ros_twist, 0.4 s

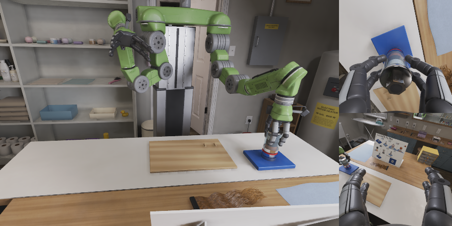R 378 -344 411, 89 11 -45, 19 -97 15, 126, tips 18 -74 147, 18 74 147, -18 74 147, -18 -74 147. L 635 169 105, 0 0 -100, 85 -53 0, 39, tips 19 28 146, 18 -28 146, -18 -30 146, -18 31 146. Base. Camera 1125 -434 468, -88 29 -38, 30 95 3

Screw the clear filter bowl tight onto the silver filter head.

right_twist: {linear: {x: 0.000, y: 0.000, z: 0.000}, angular: {x: 0.00, y: 0.00, z: 0.00}}
right_gripper: {position: 0.126}
right_thumb: {thumb_x: 0.000, thumb_y: 0.000, thumb_z: 0.000}
right_index: {index_x: 0.000, index_y: 0.000, index_z: 0.000}
right_middle: {middle_x: 0.000, middle_y: 0.000, middle_z: 0.000}
right_ring: {ring_x: 0.000, ring_y: 0.000, ring_z: 0.000}
left_twist: {linear: {x: 0.000, y: -0.001, z: 0.000}, angular: {x: 0.00, y: 0.00, z: 0.00}}
left_gripper: {position: 0.054}
left_thumb: {thumb_x: 0.000, thumb_y: 0.015, thumb_z: 0.000}
left_index: {index_x: 0.000, index_y: -0.017, index_z: 0.000}
left_middle: {middle_x: 0.000, middle_y: -0.010, middle_z: 0.000}
left_ring: {ring_x: 0.000, ring_y: 0.006, ring_z: 0.000}
cmd_vel: {linear: {x: 0.000, y: 0.000}, angular: {z: 0.000}}
